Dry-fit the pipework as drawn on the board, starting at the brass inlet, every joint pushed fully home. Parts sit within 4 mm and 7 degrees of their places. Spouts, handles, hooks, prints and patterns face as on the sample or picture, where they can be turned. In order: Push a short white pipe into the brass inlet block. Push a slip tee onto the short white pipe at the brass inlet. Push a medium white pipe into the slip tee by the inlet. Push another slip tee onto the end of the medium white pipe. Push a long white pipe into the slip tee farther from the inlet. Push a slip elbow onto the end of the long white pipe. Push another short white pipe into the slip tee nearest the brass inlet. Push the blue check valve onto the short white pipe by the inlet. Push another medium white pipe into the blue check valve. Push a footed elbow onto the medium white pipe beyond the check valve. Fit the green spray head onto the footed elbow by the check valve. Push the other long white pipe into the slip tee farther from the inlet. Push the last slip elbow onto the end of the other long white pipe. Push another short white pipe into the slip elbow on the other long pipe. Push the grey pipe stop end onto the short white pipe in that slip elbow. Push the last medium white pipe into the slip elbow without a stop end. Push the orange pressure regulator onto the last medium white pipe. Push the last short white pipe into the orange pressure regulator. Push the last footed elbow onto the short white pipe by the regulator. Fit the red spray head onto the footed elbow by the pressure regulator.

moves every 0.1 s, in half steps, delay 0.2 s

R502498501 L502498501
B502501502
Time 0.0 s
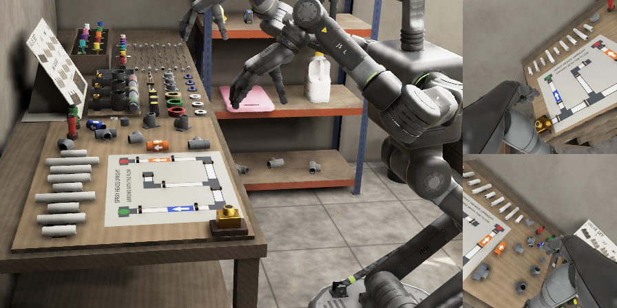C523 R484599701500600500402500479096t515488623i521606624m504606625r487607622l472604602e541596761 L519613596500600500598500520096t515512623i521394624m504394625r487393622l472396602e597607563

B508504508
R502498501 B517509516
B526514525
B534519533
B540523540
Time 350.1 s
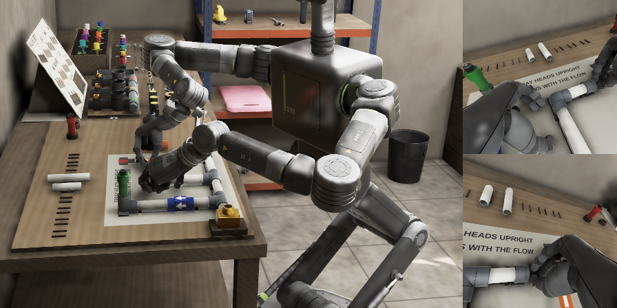C523 R448672641494598480405500530003t515538624i524556625m506556625r490540566l479539560e449615717 L462672606493588546599500515052t515487624i524420625m507420626r490460566l478461559e558642548

R503496486
R503496491
R504498495
R503498499
R501498509t501499500e502494507
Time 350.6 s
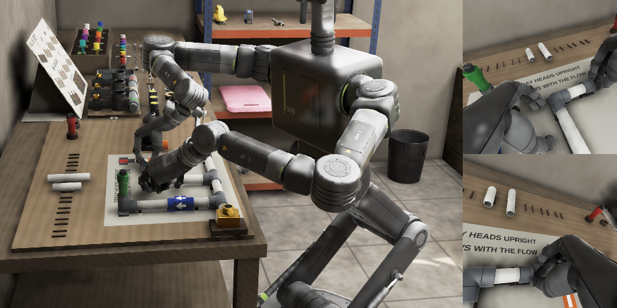C523 R448672639494598480405500530003t514538624i524556625m506556625r490540566l479539560e449615714 L462672606493588546599500515052t515487624i524420625m507420626r490460566l478461559e558642548

R498498516t501500500
R499498515
hold
hold
hold
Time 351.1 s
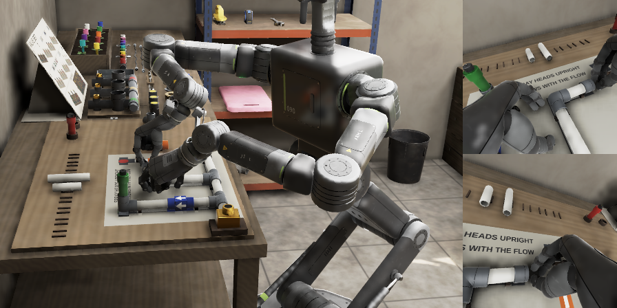C523 R447672641494598480405500530003t515538624i524556625m506556625r490540566l479539560e449614716 L462672606493588546599500515052t515487624i524420625m507420626r490460566l478461559e558642548

R503492499 L502492501
R502486501 L502486501
R502472501 L502472501
R502458501 L502458501
R502444501 L502444501
R504438501 L502438501
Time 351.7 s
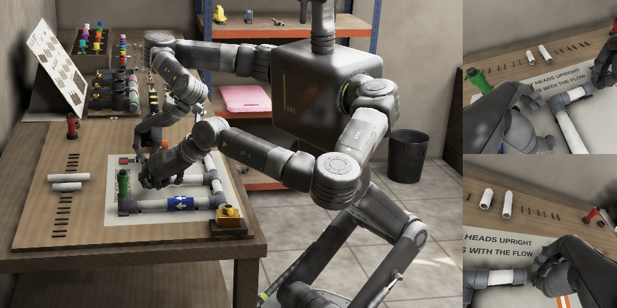C523 R447670641494598480405500530003t515538624i524556625m506556625r490540566l479539560e449613717 L462670606493588546599500516052t515487624i524420625m507420626r490460566l478461559e558641548

R502440501e505464504 L502440501
R502450501 L502450501
R502464501 L502466501
R502480501e503486497 L503480499
Re503486497
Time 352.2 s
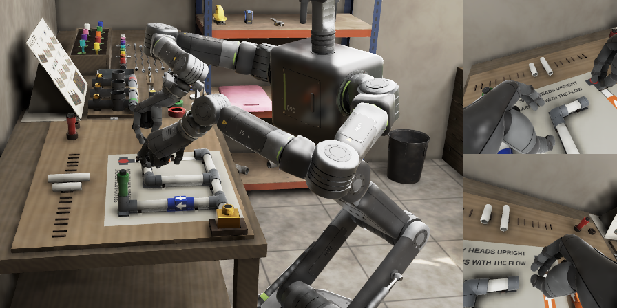C523 R448655641494598480405500530003t515538624i524556625m506556625r490540566l479539560e450606718 L462655606493588546599500515052t515487624i524420625m507420626r490460566l478461559e556634548

hold
hold
hold
B500500498
B500500490
B500500480
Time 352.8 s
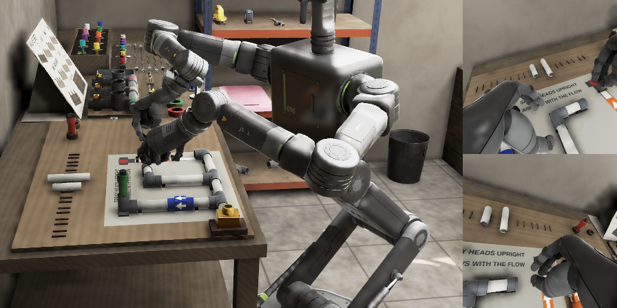C523 R447654641494598480405500530003t515538624i524556625m506556625r490540566l479539560e451603718 L462654605493588546599500515052t515487624i524420625m507420626r490460566l478461559e555633548

R502498501 L501498503 B500500468
B500500458
B500500449
B500500440
B500500433
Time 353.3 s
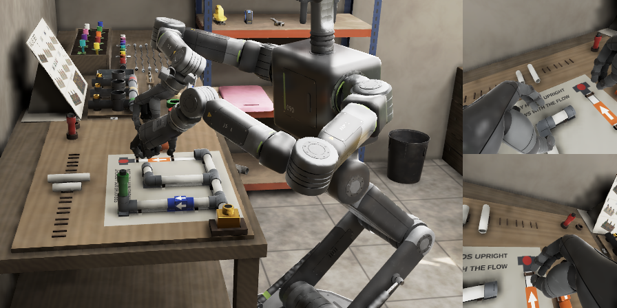C523 R445654654492598481408500540003t515538624i524556625m506556625r490540566l479539560e455603728 L456654617498588547600500505052t515487624i524420625m507420626r490460566l478461559e545633549

B500500427
B500499422
B500499419
B500500416
B500500416
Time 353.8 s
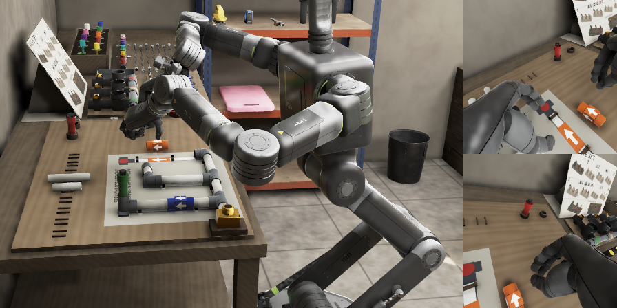C523 R445654686487598484421500562003t515538624i524556625m506556625r490540566l479539560e473604754 L446654648510588546598500480052t515487624i524420625m507420626r490460566l478461559e516633559

B500500418
B500500422
B500500425
B500499431
B500499437
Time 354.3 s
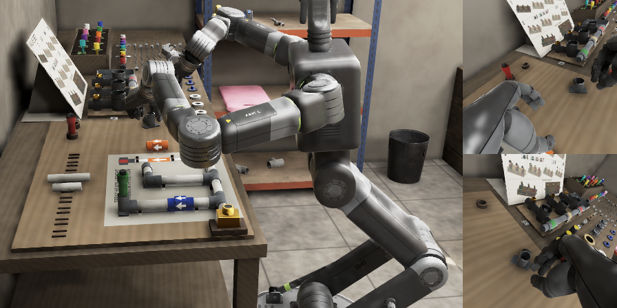C523 R455654723483598488443500582003t515538624i524556625m506556625r490540566l479539560e502604780 L445654686523588541588500452052t515487624i524420625m507420626r490460566l478461559e486633581

B500500445
B500500454
B500500465
B500500475
B500500486
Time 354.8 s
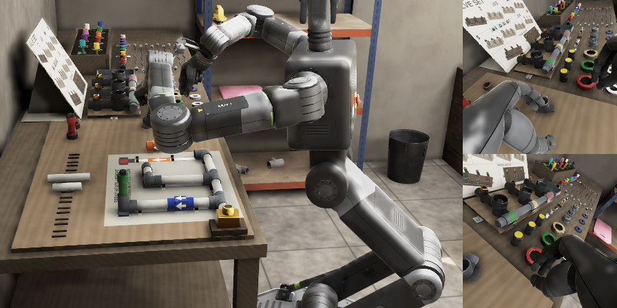C523 R468654745481598492461500592003t515538624i524556625m506556625r490540566l479539560e527604792 L450654712531588536576500435052t515487624i524420625m507420626r490460566l478461559e468633601

hold
hold
hold
hold
hold
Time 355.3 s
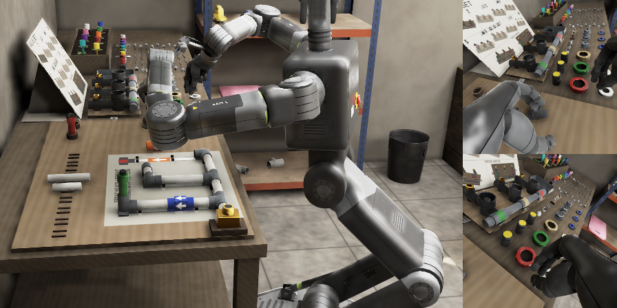C523 R471654749481598492464500593003t515538624i524556625m506556625r490540566l479539560e533604794 L452654716532588535574500432052t515487624i524420625m507420626r490460566l478461559e465633606

R503498497500496500500t500494500i500505500m500505500 L498498493t500502500i500498500m500499500
R503498491500492500500t500489500i500511500m500511500 L495500485499502502500
R507500481501482498500t500484500i500516500m500515500 L486500469497506503500
R509502469501470498500t500485500i500515500m500515500 L475502452494510504500m500499500
R513504460503458499500 L462504435493514506500
R514504452503450497500 L455506421493516508500
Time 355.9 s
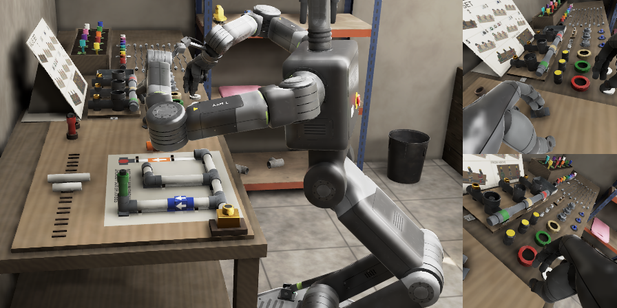C523 R472654747482598491458500591023t515528624i524566625m506566625r490540566l479539560e533604794 L450654713532589533572500431054t515488624i524418625m507419626r490460566l478461559e466633604

R515504448503444497500 L452506412492518510500
R516504446501444496500e511498506 L451506409492518510500
R518506445503442497500 L449506408491518512500
R516506446503442499500 L450506411491518512500
R516506446503442499500 L452508412491518512500
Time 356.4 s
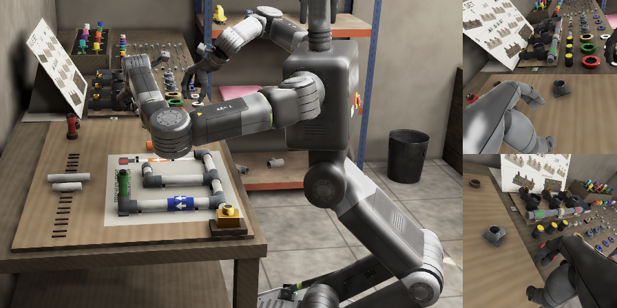C523 R475656735489599487423500564042t515518624i524575625m506576625r490540566l479539560e535605796 L438656692529593523562500421055t515488624i524418625m507418625r490460566l478461559e469633592

R516504446503444499500 L450506411493518512500
R517504444503442499500 L451508409493520512500e510492472
R517506444503442499500e496502499 L451508409494520511500e508490478
R518506447504442500500e493498495 L450506411493518512500
R518504447504442501500 L451504409493518512500
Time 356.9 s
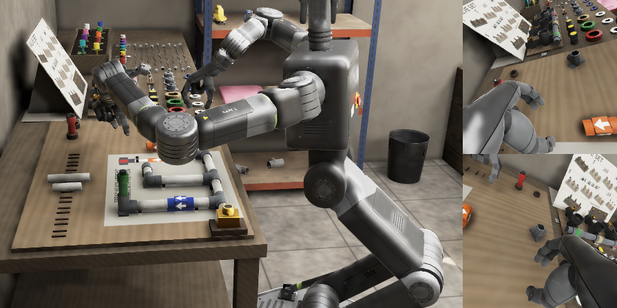C523 R479657721498599487402500517042t515518624i524575625m506576625r490540566l479539560e535606796 L425659669522597513548500412055t515488624i524418625m507418625r490460566l478461559e473632583

R518506447504444501500 L453506410493518512500
R516506446502444501500 L452508412495518513500
R517504444502442501500 L452508412495518513500
R518504445503442503500e475502482 L451508409495518513500
R520506446503442503500e472500479 L453508414495518513500
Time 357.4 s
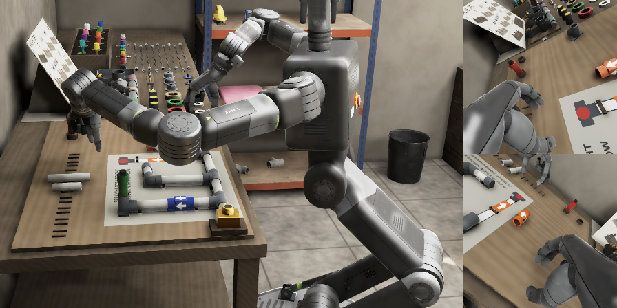C523 R483659707503600491406500466042t515518624i524575625m506576625r490540566l479539560e532607794 L411661645513599505533500406055t515488624i524418625m507418625r490460566l478461559e474631580

R518506447503442503500e469502475 L456510417495518513500
R518504447501442503500e466504470 L464512431496516511500
R518504447501442503500 L472514445498512510500
R520506448500442504500 L483514466
R520506448500442504500 L492510482499504504500
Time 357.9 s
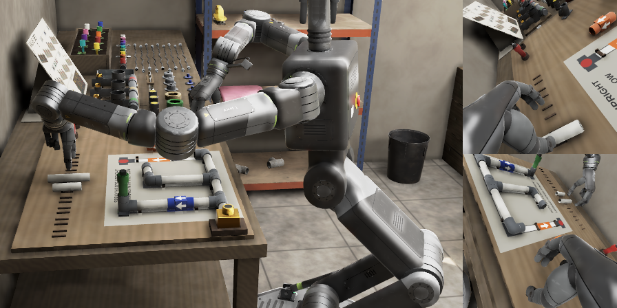C523 R487661692505600497435500424042t515518624i524575625m506576625r490540566l479539560e524607788 L398664623503600501519500402055t515488624i524418625m507418625r490460566l478461559e472628583

R520508448500442504500
R520508448500442504500 L502498501
R519510449500444504500
R518514451500448504500
R514524463500458504500e469526457
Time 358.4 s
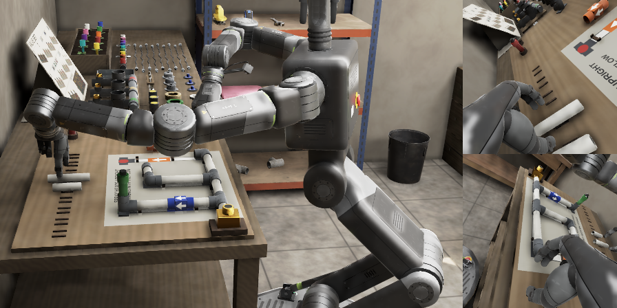C523 R491663678503600500482500402042t515518624i524575625m506576625r490540566l479539560e513612778 L395667618500600501514501401055t515488624i524418625m507418625r490460566l478461559e471628586

R511534476499470504500e480526469
R506530489499484502500
R503520497
R502508501
hold
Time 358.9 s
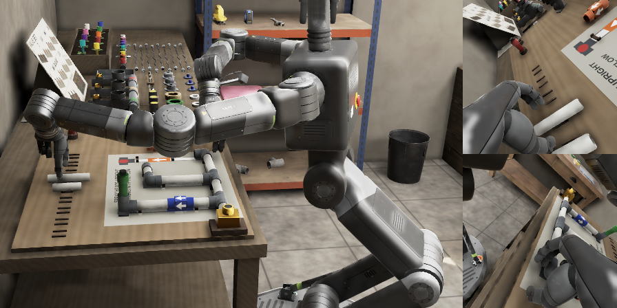C523 R494670669500600500515500401042t515518624i524575625m506576625r490540566l479539560e506619768 L395667617500600500515500401055t515488624i524418625m507418625r490460566l478461559e471628586

hold
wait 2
R503498503
R502498505 L503496503
hold
hold
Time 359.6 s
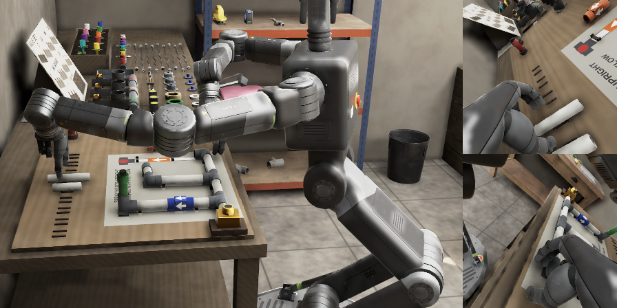C523 R494671669500600500515500401042t515518624i524575625m506576625r490540566l479539560e506620768 L395667618500600500515500401055t515488624i524418625m507418625r490460566l478461559e471628586

hold
L504504501t500494500i500506500m500506500
L504514501t500489500i500511500m500512500
L504522500t500488500i500512500m500512500
L504526500t500489500i500512500m500513500
L504520501t500490500i500511500m500506500
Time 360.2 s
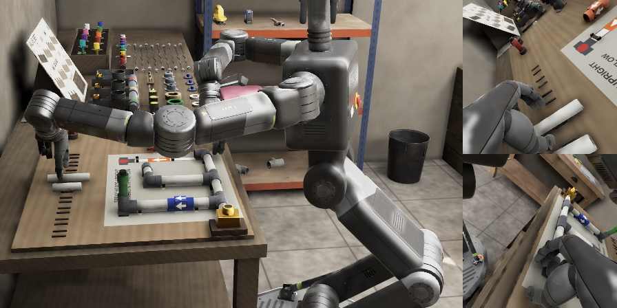C523 R494671670500600500515500401042t515518624i524575625m506576625r490540566l479539560e506620768 L395669618500600500515500401045t515484624i524423625m507424626r490460566l478461559e471629586

L504512501t500491500i500505500m500506500
L504504501t500496500i500504500m500504500
L504500501t500500499i500501500m500501500
Lt501485494i498509497m499508496r500500498l501500499
Lt502477492i498512496m499510495r500500497l501499497
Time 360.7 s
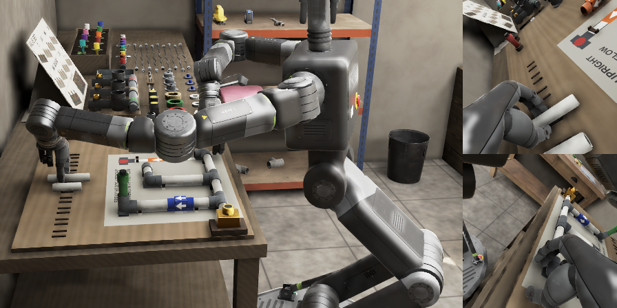C523 R494671670500600500515500401042t515518624i524575625m506576625r490540566l479539560e506620768 L395673618500600500515500401019t515470625i524436625m507436626r490460566l478461559e472631585

Lt503471488i497516494m499514493
Lt505461480i497522491m499519490r500500497l501500497
Lt505463481r500500497l500500498
Lr500500497l500500498
L504492501t505466484i495519493m499518492r500500497l500500498
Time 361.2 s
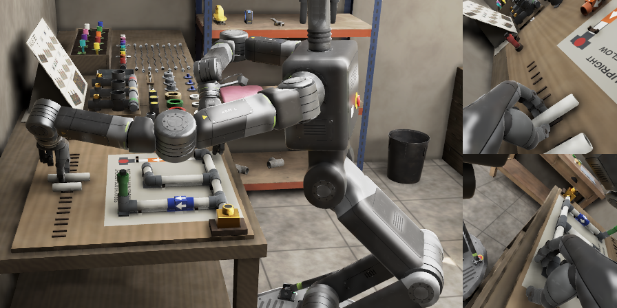C523 R494671670500600500515500401042t515518624i524575625m506576625r490540566l479539560e506620768 L396673618500600501515501401014t515467623i524438625m506438625r490460563l479460556e471631585

L506484502t504473489i495515495m500514494r500500497l500499498
L514468507t503480493i497511496m500510496l500499498
L529456519t501488497i499508498m501506498r500499497l500499498
L553460535499500502500t500493498i500505498m500503499l500499498e530498447
L576472548t500494498m500502499l500499498
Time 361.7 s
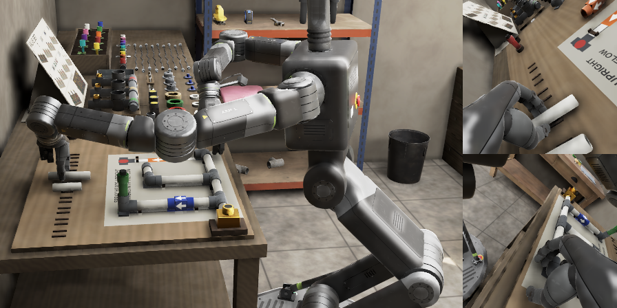C523 R494671670500600500515500401042t515518624i524575625m506576625r490540566l479539560e506620768 L396671618500600500515500401015t515468624i523438625m506438625r491460559l479459553e472631584

L590482555r499499499
R502500501 L595488559500500500500t501489497i499506498m500505498r499498500
L595494561t503480493i498510497m499509496l500500501
L595496561500502500500t504469487i498516494m499514494
L597498562501502503500t505466485i497517493m499515493
